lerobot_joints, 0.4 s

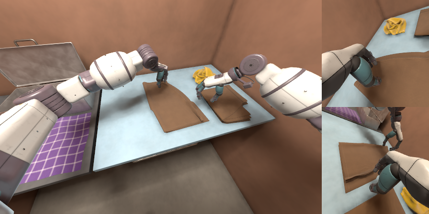R joints 75 58 -45 107 89 -71 -28, 679 -240 966, 0 0 -100, 40 92 1, 48, tips 21 24 153, 30 93 155, 6 93 155. L joints 94 33 -69 95 50 -69 38, 829 28 956, 1 -1 -100, -93 38 -2, 48, tips 21 -24 153, 30 -93 155, 5 -93 155. Torso joints 453. Base. Head 3 49. Camera 208 4 1407, 66 3 -75, 5 -100 0
{"right_j1.pos": 74.9, "right_j2.pos": 57.6, "right_j3.pos": -45.0, "right_j4.pos": 107.3, "right_j5.pos": 89.4, "right_j6.pos": -70.5, "right_j7.pos": -28.1, "right_grip.pos": 41, "right_thumb_x.pos": 20.8, "right_thumb_y.pos": 24.1, "right_thumb_z.pos": 153.4, "right_index_x.pos": 30.0, "right_index_y.pos": 92.7, "right_index_z.pos": 154.7, "right_middle_x.pos": 5.7, "right_middle_y.pos": 92.8, "right_middle_z.pos": 154.7, "left_j1.pos": 94.1, "left_j2.pos": 32.9, "left_j3.pos": -69.0, "left_j4.pos": 95.4, "left_j5.pos": 50.2, "left_j6.pos": -68.9, "left_j7.pos": 37.6, "left_grip.pos": 41, "left_thumb_x.pos": 21.2, "left_thumb_y.pos": -23.9, "left_thumb_z.pos": 153.3, "left_index_x.pos": 29.9, "left_index_y.pos": -92.7, "left_index_z.pos": 154.6, "left_middle_x.pos": 5.4, "left_middle_y.pos": -92.9, "left_middle_z.pos": 154.7, "t1.pos": 452.5, "forward.pos": 0.0, "left.pos": 0.0, "turn_left.pos": 0.0, "pan.pos": 2.8, "tilt.pos": 48.8}

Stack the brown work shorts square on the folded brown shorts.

{"right_j1.pos": 76.2, "right_j2.pos": 54.1, "right_j3.pos": -47.0, "right_j4.pos": 109.1, "right_j5.pos": 76.7, "right_j6.pos": -68.3, "right_j7.pos": -9.0, "right_grip.pos": 49, "right_thumb_x.pos": 21.8, "right_thumb_y.pos": 18.3, "right_thumb_z.pos": 153.4, "right_index_x.pos": 29.9, "right_index_y.pos": 97.1, "right_index_z.pos": 154.7, "right_middle_x.pos": 5.7, "right_middle_y.pos": 97.5, "right_middle_z.pos": 154.7, "left_j1.pos": 92.4, "left_j2.pos": 36.3, "left_j3.pos": -69.5, "left_j4.pos": 105.0, "left_j5.pos": 43.7, "left_j6.pos": -77.3, "left_j7.pos": 53.7, "left_grip.pos": 49, "left_thumb_x.pos": 21.2, "left_thumb_y.pos": -18.5, "left_thumb_z.pos": 153.3, "left_index_x.pos": 29.9, "left_index_y.pos": -97.4, "left_index_z.pos": 154.6, "left_middle_x.pos": 5.4, "left_middle_y.pos": -97.6, "left_middle_z.pos": 154.7, "t1.pos": 452.4, "forward.pos": 0.1, "left.pos": 0.0, "turn_left.pos": 0.0, "pan.pos": 2.8, "tilt.pos": 48.8}
